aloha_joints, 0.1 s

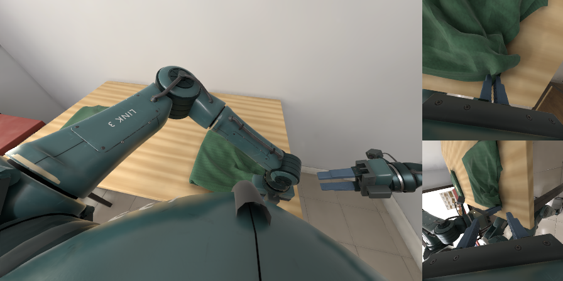R joints -9 68 2 110 -59 76 -169, 341 -270 138, 0 82 -57, 0 -57 -82, 59. L joints 89 -13 -117 91 88 -62 106, 300 -126 22, 0 -2 -100, 1 -100 2, 6. Torso joints 405. Base. Head 12 50. Camera 105 16 529, 63 13 -77, 21 -98 0
[1.553, -0.227, -2.044, 1.590, 1.531, -1.084, 1.846, 0.06, -0.165, 1.183, 0.037, 1.924, -1.034, 1.320, -2.955, 0.53, 0.405, 0.000, 0.000, 0.000, 0.210, 0.872]

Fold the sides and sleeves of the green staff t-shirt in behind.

[1.547, -0.230, -2.048, 1.583, 1.528, -1.081, 1.845, 0.06, -0.167, 1.184, 0.038, 1.923, -1.032, 1.321, -2.957, 0.53, 0.405, 0.000, 0.000, 0.000, 0.208, 0.869]
